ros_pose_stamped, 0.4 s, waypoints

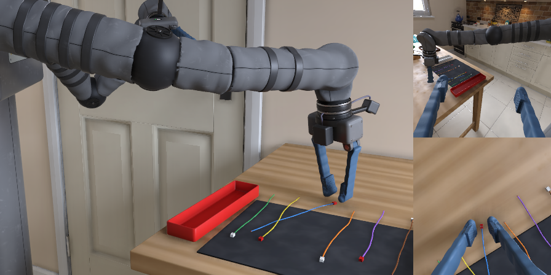R 748 -167 25, 14 8 -99, 54 -84 0, 22. L 400 122 292, 11 -95 -28, -99 -9 -8, 124. Camera 427 -1048 371, 6 97 -25, 100 -6 0
right_pose: {position: {x: 0.7475, y: -0.1668, z: 0.0254}, orientation: {x: -0.957, y: -0.279, z: -0.079, w: 0.021}}
right_gripper: {position: 0.0216}
left_pose: {position: {x: 0.3997, y: 0.1216, z: 0.2916}, orientation: {x: 0.576, y: -0.557, z: 0.464, w: 0.378}}
left_gripper: {position: 0.1240}

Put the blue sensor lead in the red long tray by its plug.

right_pose: {position: {x: 0.7472, y: -0.1624, z: 0.0069}, orientation: {x: -0.966, y: -0.246, z: -0.079, w: 0.019}}
right_gripper: {position: 0.0166}
left_pose: {position: {x: 0.3998, y: 0.1218, z: 0.2916}, orientation: {x: 0.576, y: -0.556, z: 0.464, w: 0.378}}
